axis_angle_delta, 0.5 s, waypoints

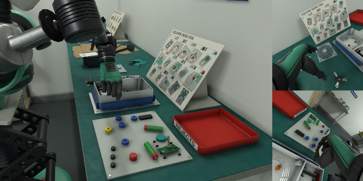R 443 -147 70, 0 1 -100, 1 -100 -1, 3, tips 18 33 106, 19 59 108, 7 43 68, -10 41 61, -21 40 55. L 470 244 170, -4 -30 -95, -100 10 1, 96, tips 15 12 123, 21 -106 124, 4 -106 125, -12 -107 122, -28 -104 102. Base. Camera 288 -856 433, 29 86 -42, 95 -31 2

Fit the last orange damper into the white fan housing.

right position: 9.3 8.9 0.3; rotation: 0.75 0.27 0.61 0.1; gripper: 0.0; thumb: 0.0 0.1 -0.1; index: 0.0 -0.2 -0.1; middle: 0.0 0.0 0.1; ring: 0.0 0.0 0.0; little: 0.1 0.0 0.0
left position: 0.0 0.0 0.0; rotation: -0.43 0.90 -0.07 0.1
base: 0.0 0.0 0.0
